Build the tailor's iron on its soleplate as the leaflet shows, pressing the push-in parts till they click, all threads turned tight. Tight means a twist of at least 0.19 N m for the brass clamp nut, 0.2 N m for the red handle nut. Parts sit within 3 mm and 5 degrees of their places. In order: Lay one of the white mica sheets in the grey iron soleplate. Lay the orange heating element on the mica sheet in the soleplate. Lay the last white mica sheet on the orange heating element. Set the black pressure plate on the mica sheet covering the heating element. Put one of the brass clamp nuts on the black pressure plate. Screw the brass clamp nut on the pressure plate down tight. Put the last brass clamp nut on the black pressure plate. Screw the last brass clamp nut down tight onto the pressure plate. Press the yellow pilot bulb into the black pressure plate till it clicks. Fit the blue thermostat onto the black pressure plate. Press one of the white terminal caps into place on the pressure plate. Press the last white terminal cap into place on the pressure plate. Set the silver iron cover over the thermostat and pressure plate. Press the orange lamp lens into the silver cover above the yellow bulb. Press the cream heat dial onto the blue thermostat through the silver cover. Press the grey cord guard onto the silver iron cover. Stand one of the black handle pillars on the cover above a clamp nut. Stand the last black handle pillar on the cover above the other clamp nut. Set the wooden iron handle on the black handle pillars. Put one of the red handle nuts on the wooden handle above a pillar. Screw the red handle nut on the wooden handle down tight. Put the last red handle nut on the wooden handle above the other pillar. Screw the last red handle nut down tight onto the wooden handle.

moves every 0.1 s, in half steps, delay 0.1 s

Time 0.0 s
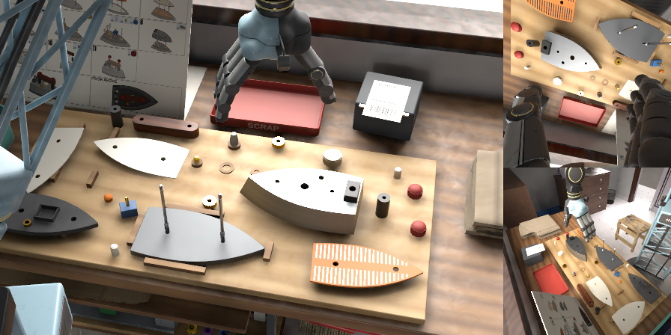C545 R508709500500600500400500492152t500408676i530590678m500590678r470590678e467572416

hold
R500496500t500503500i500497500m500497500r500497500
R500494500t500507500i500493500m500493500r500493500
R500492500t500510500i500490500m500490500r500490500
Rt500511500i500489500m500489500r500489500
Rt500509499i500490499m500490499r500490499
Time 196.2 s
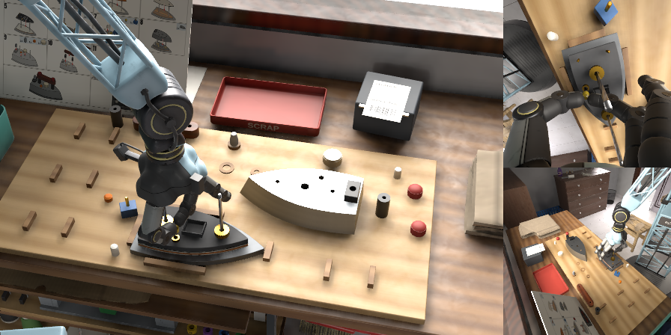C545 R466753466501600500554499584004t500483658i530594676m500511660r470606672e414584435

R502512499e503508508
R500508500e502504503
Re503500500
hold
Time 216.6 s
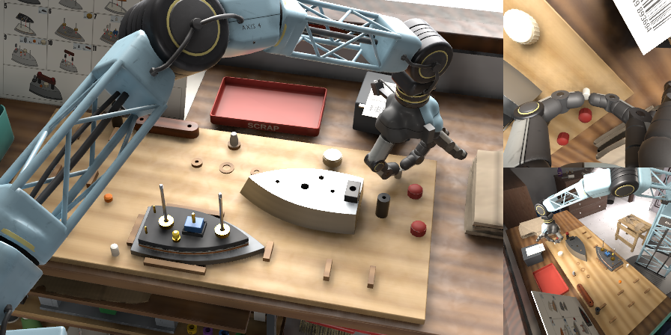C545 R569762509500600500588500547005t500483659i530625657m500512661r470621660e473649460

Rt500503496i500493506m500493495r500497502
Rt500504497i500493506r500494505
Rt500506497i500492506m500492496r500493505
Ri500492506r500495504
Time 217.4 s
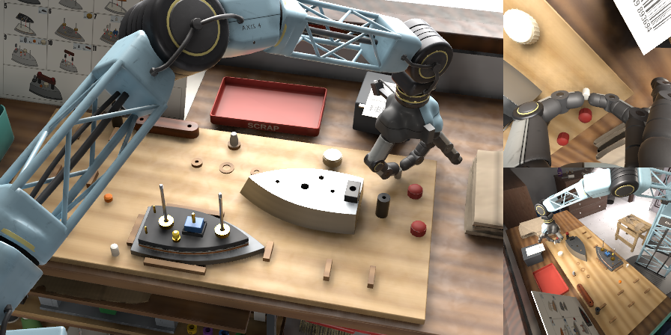C545 R569762509500600500588500547005t500483658i530610668m500512660r470610669e473649460

R494484499i500492505r500498501
R489478498500498497500i500492504m500491495
R481474494500496497500
R463464491500492500500i500496502r500497502
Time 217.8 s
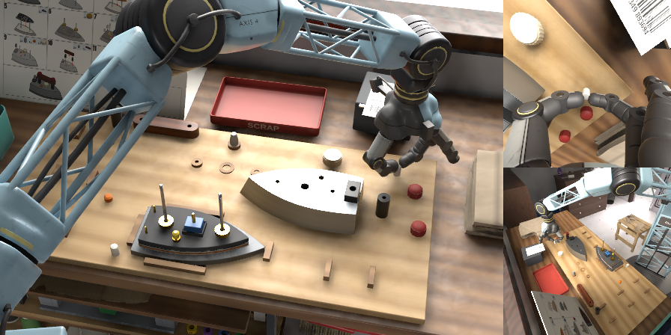C545 R568760509501600500588499547005t500483658i530601674m500512660r470606671e472647460

R442454486498488501500i500496502r500497502
R417448483500482500500
R396446478500478500500r500499500e412404496
R382448474498474501500
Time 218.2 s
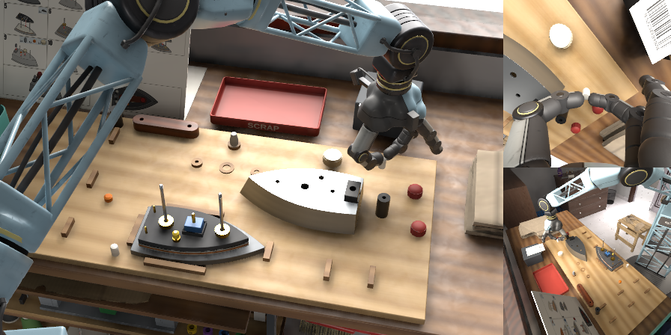C545 R557752506501600501584498554005t500483658i530595676m500512660r470603673e462634460

R379452473497474500500
R378458472497474500500r500497501
R377462473498474501500
R375466471497472502500r500495502e417424467
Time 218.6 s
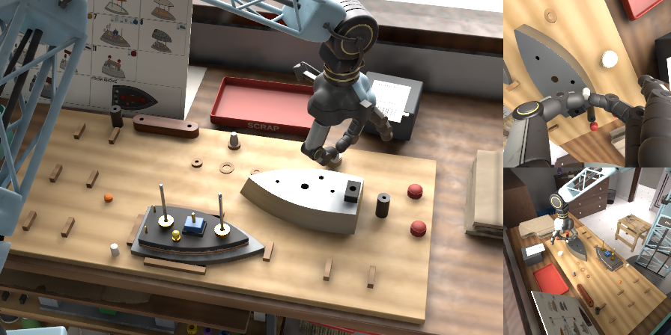C545 R534743501502600501573498568005t500483658i530595677m500512660r470602673e444614456

R375468471497472502500r500495502e418430464
R375470471498472501500e419432459
R374472472498472501500e425434451
R374476472498472501500e429438449
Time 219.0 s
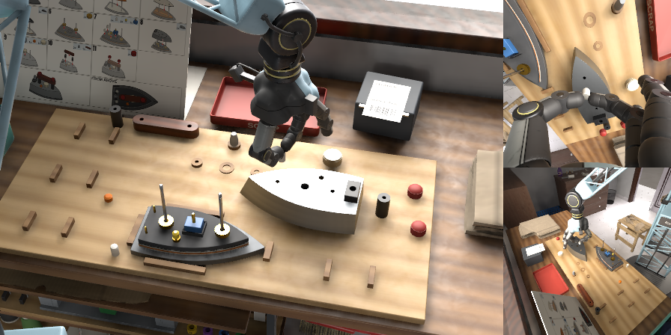C545 R509736495502600501559498581005t500483658i530595677m500512660r470596675e428598448

R373480471496474501500
R373484471497474500500
R373490471498472501500
R375496471498472501500
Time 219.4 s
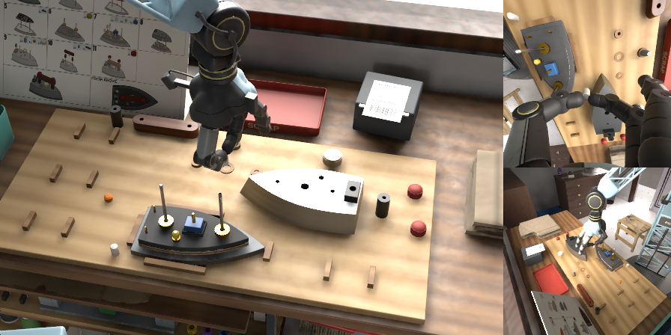C545 R484732489502600501543498590005t500483658i530595677m500512660r470596676e414586437

R382504474498474501500
R400518478498478501500
R425532484498484501500e474498495
R460546490498492501500e487514520
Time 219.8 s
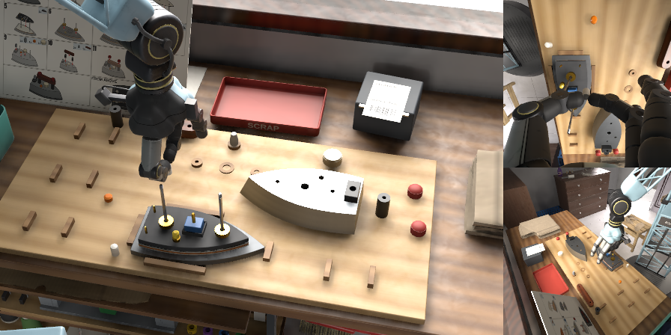C545 R460733483502600501525498597005t500483658i530595677m500512660r470596676e405579427

R479556496498496501500
R496554498
R502544499
R503524500
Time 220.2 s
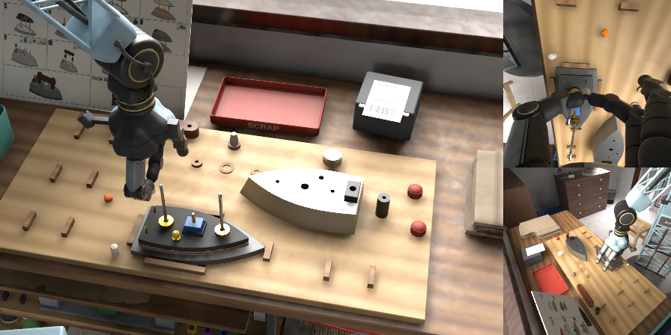C545 R454743482502600500521500598005t500483658i530595677m500512660r470596676e404582432

R500510500
hold
hold
R502510499500500503500
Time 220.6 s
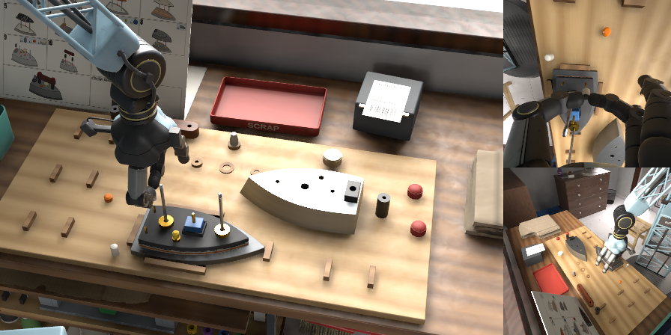C545 R455746482501600500521499598005t500483658i530595677m500512660r470596676e405584434

R500520497
R502526499
R500522500
R500516500
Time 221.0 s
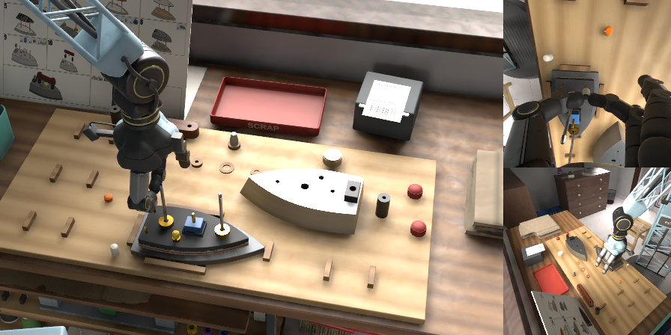C545 R455750482500600500521500598005t500483658i530595677m500512660r470596676e407586436

R500512500
hold
hold
hold
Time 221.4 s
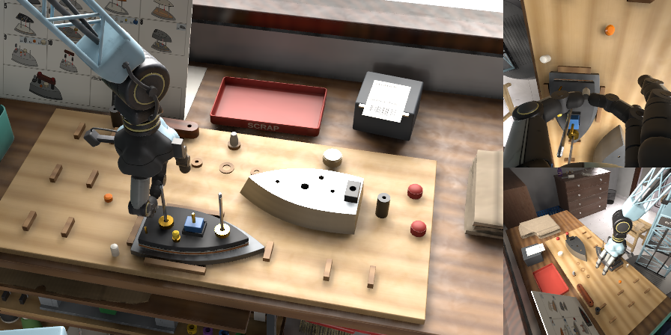C545 R455752482500600500521500598005t500483658i530595677m500512660r470596676e408587438

R500506500t500507496i500502499m500488493r500501499
R500512500t500513492i500506497m500479486r500505498
R500516500t500520487i500505497m500470478r500504498
R502514499i500501499m500470477r500501500
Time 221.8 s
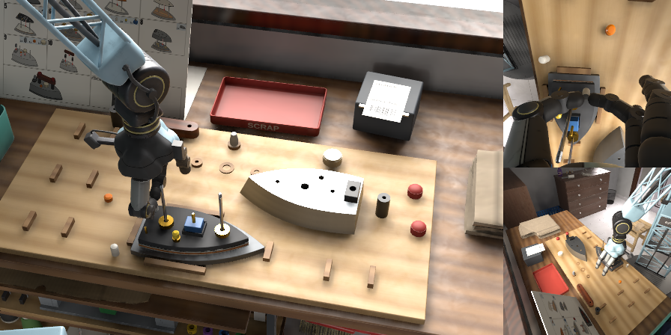C545 R455754482500600500521500598005t500483658i530598675m500512660r470598675e408588439

R502512499t500521486i500498501m500469476r500497501
R501510502i500497502
R501516502r500497501
R500522500
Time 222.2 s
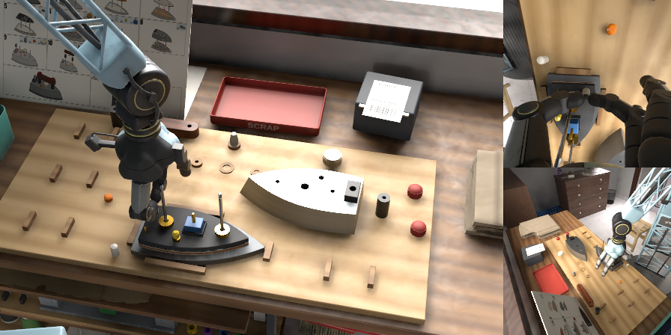C545 R455755482500600500521500598005t500483658i530597675m500512660r470596675e409588440

R500528500
R501532502
R501534502
R501534502i500499500m500468479r500499501
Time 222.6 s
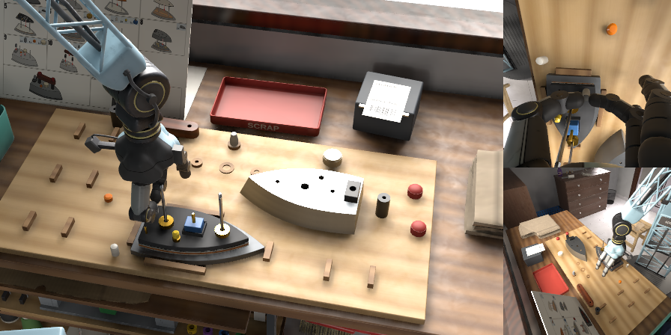C545 R455756482500600500521500598006t500483656i530596676m500512659r470595676e410589441

hold
hold
R500518500
R500506500
R500500500
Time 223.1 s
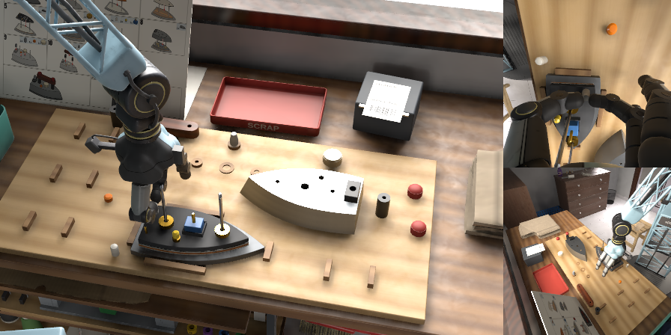C545 R455756482500600500521500598006t500483657i530595676m500512658r470595676e410589441

R500496500e491500502
R500494500e490500500
R500492500m500469476e494498499
Re499496496
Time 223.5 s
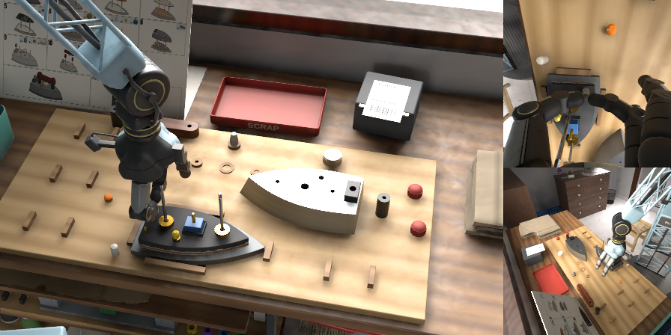C545 R455755482500600500521500598005t500483659i530595676m500511661r470595676e408589440

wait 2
R500498500t500512493m500482489
R500500500t500500499m500499500
Rt500499500m500501500
Rt500499500
Rt500499500m500502500
Rt500498500m500502500
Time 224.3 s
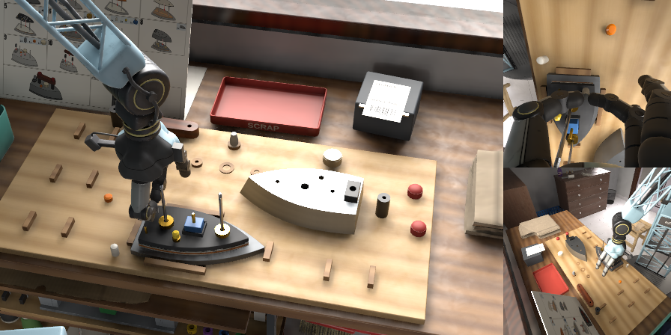C545 R455755482500600500521500598006t500483659i530595676m500512661r470595676e408589440

R498494497498498501500t500495500i500502499m500505500r500502499
R494486492500496500500t500493499i500515492m500508499r500515492
R485482484500492500500t500492499i500520489m500509499r500517491
R475484474500486500500t500496499i500520488r500517490
R460488460500476500500i500516489r500516489
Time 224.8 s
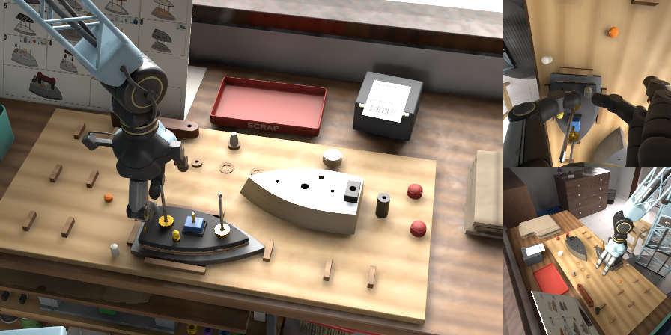C545 R453753480500600500518500598019t500477659i530606670m500519661r470606671e408587437

R449492449500470500500i500511491r500513490
R444500442500468500500i500507494r500510492
R446506445500468500500
R460512457500474500500i500502498r500503497
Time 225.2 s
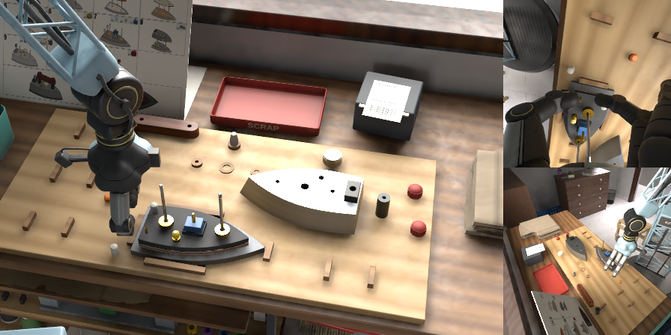C545 R444751471500600500500500600024t500475658i530622659m500522661r470622660e407581430

R473514471500484500500
R486512485
Rr500503497
hold
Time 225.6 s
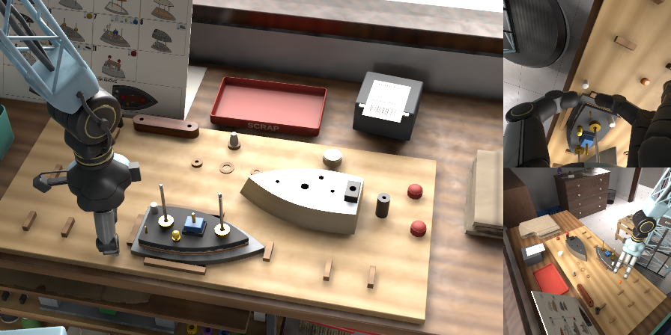C545 R438754465501600501487499599024t500475658i530624657m500522661r470621660e408579428

Rr500505496
hold
R500506500500498500500r500503497
R500520500
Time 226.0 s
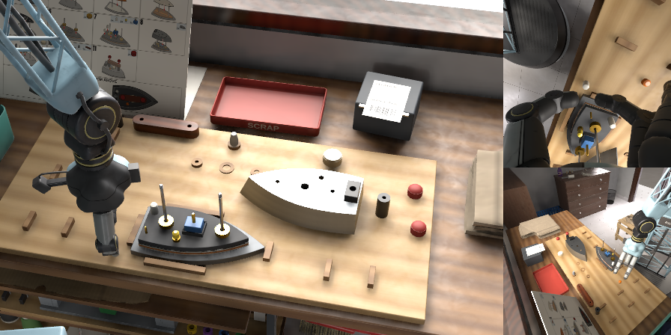C545 R438754465500600501487499599024t500475658i530624657m500522661r470625657e408579428

R501534502
R501540502
R500536500
R500526500
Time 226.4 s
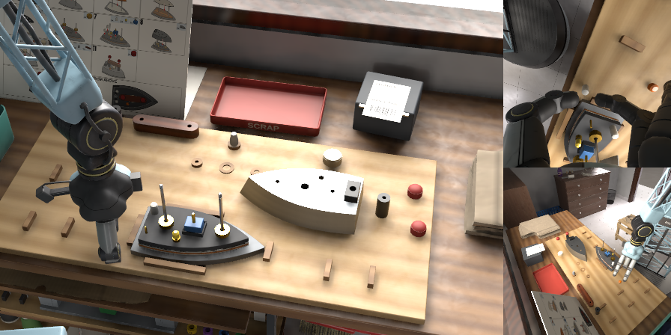C545 R438760465501600500486500599024t500475658i530624657m500522661r470625656e411582432

R499514498
hold
R500500500
hold
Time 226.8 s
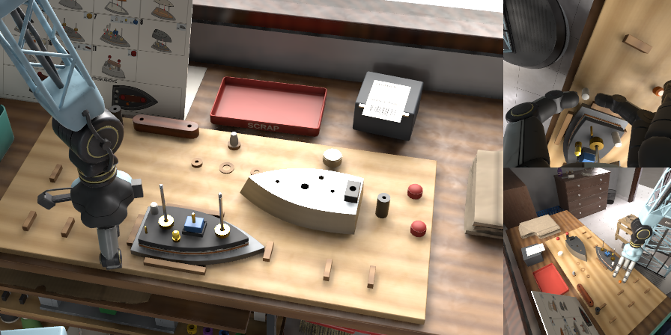C545 R438763465501600501486500599024t500475658i530624657m500522661r470625656e413585435

hold
Rt500502500m500498500
Rt500505500m500494500
Rt500505500
Rt500505500m500494500
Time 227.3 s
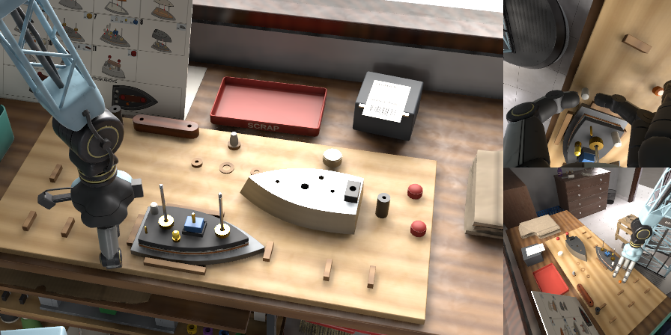C545 R438763465500600501486499599021t500476658i530624657m500521661r470625656e413585435

Rm500494500
Rt500503500m500494500
Rt500503500m500494500
Rt500504499m500494499
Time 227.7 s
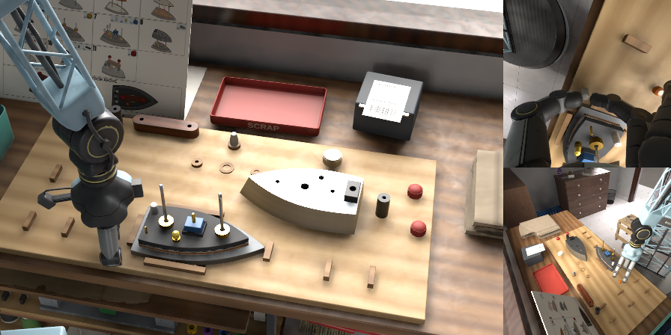C545 R438763465500600501486499599009t500481658i530624657m500513661r470625656e413585435

Rt500501499m500498499
Rt500501498i500499501m500497497r500498501
Rt500503498i500494505m500494496r500493506
Rt500503498i500493506r500493506
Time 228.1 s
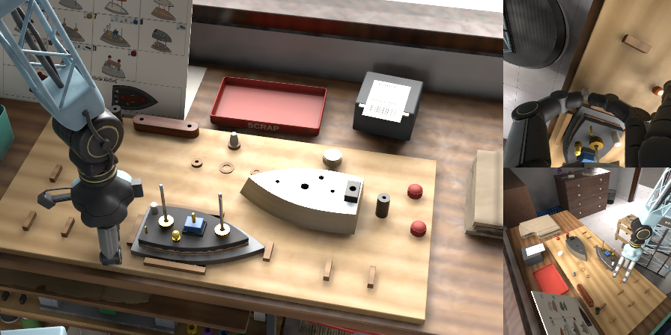C545 R438763465500600501486499599006t500482658i530624657m500511661r470625657e413585435

Rt500505498i500492506m500493497r500492506
Rt500505497i500492506m500492496r500492506
Ri500492506r500492506
Ri500492505m500491495r500492505
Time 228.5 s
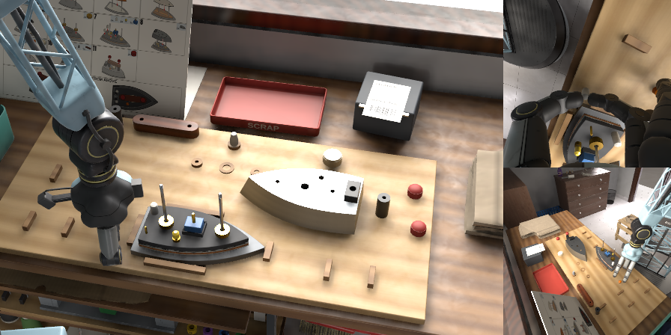C545 R438763465500600501486499599006t500482658i530616664m500511660r470615664e413585435

Ri500492505r500492505
Ri500492505r500492505
R500496500i500492505r500492505
R500488500i500492505r500492505
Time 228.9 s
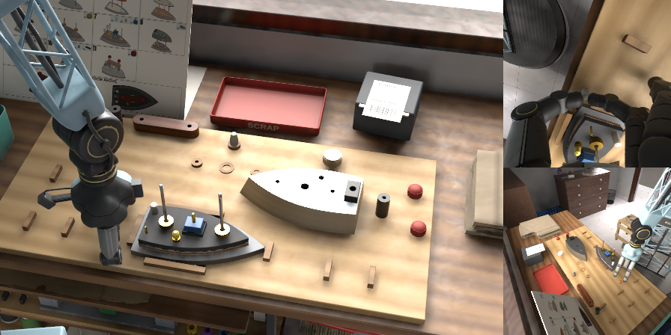C545 R438763465500600501486499599006t500482658i530606670m500511660r470606670e413585435

R500478500i500492504r500492504
R500470500
R510460503
R523448508i500497501r500497501e473476465
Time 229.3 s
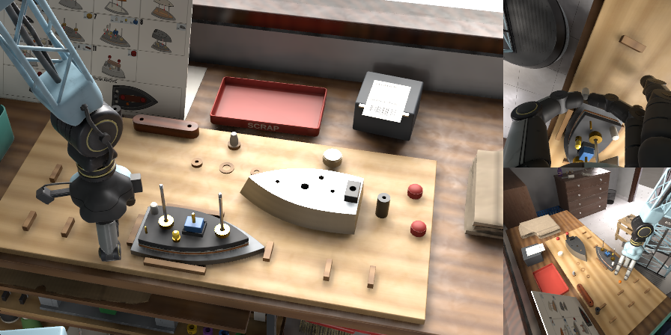C545 R438759465500600501486499599006t500482658i530597675m500511660r470597675e411582432

R544442515e483478468
R557446522
R560460523
R549478518
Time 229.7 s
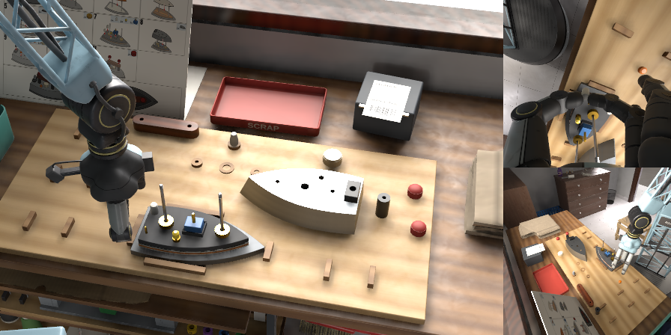C545 R445748467500600501486499599006t500482658i530594676m500511660r470594676e409578426

R528492511
hold
hold
hold
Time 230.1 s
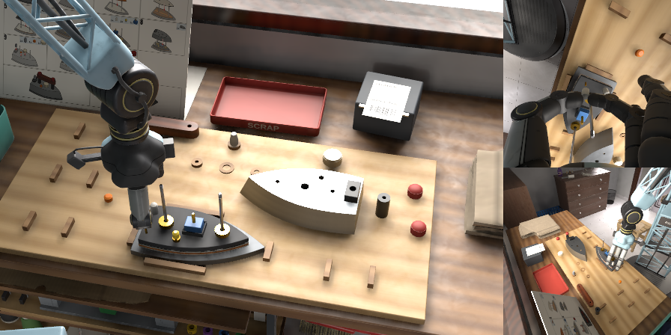C545 R452746470500600500486500599006t500482658i530594676m500511660r470594676e411578426

R500512500499500498500
R500524500
R500530500
R502524499
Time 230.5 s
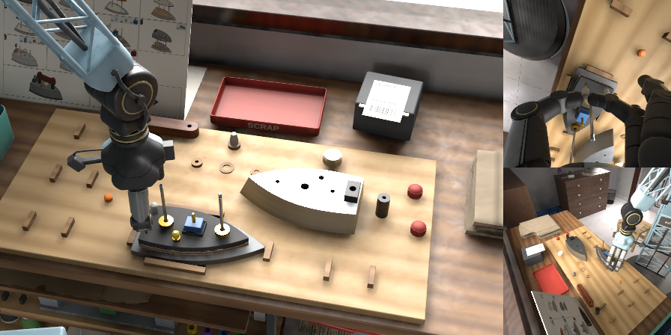C545 R452748470501600500486500599006t500482658i530594676m500511660r470594676e411579428

R500518497
R500512500
R500508500
hold
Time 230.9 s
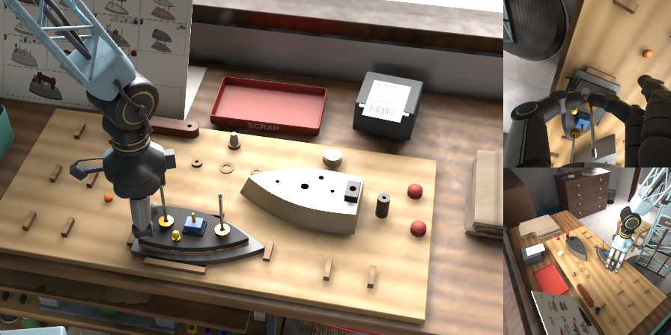C545 R452752470501600500486500599006t500482658i530594676m500511660r470594676e413581431

hold
hold
R498504501t500510495i500505498m500484491r500505498
R498512501t500517490i500506497m500475483r500506497
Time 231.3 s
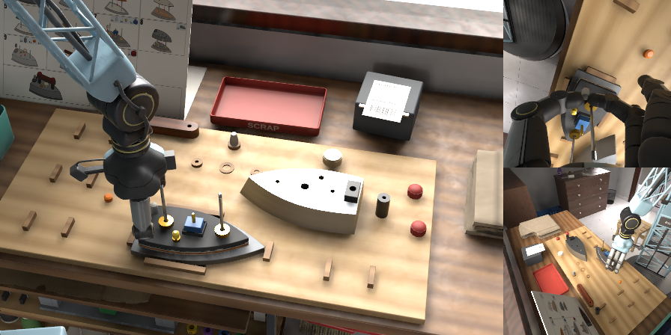C545 R452752470501600500486500599006t500482658i530594676m500511660r470594676e413581431

R500516500t500519488i500504498m500471479r500504498
R502516499t500520487i500500499m500470477r500501500
R502512499t500521486i500498501m500469476r500498501
R500510500i500497502m500468476r500497502
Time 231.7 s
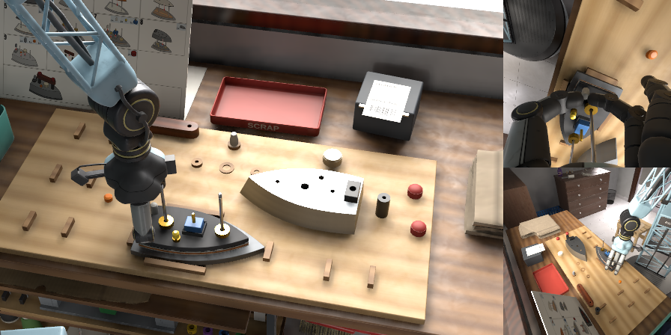C545 R452755470501600500486500599006t500482658i530598674m500511661r470599674e414583433

R500514500r500497501
R500520500
R500526500
R500530500i500499500r500499501
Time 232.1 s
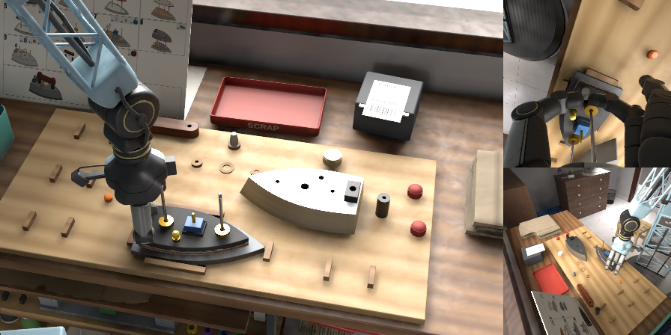C545 R452756470501600500486500599006t500482658i530596676m500511661r470596676e415583433

R500532500
R500534500
hold
hold
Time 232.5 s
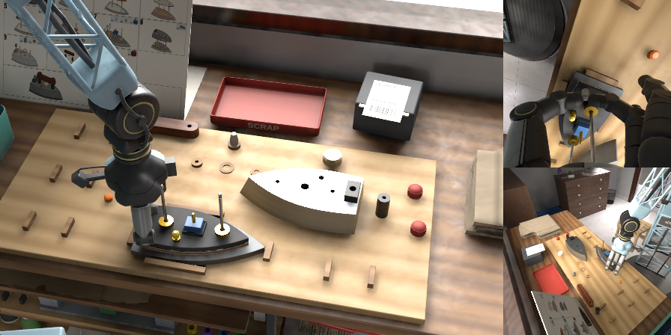C545 R452756470501600500486500599007t500481656i530595676m500511658r470595677e415584434

hold
R500518500
R500506500
R500500500500502500500
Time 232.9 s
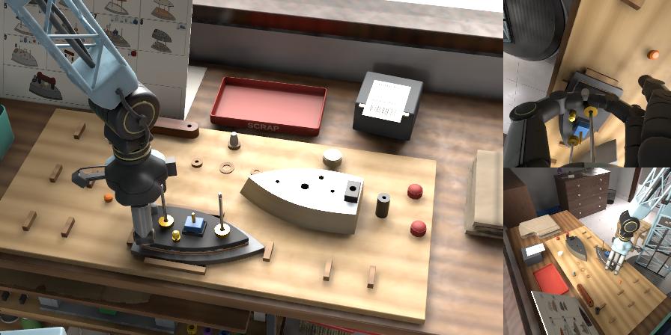C545 R452756470501600500486500599006t500481657i530595676m500511659r470595677e415584434

R499496498
R499494498
R500492500
R500492500
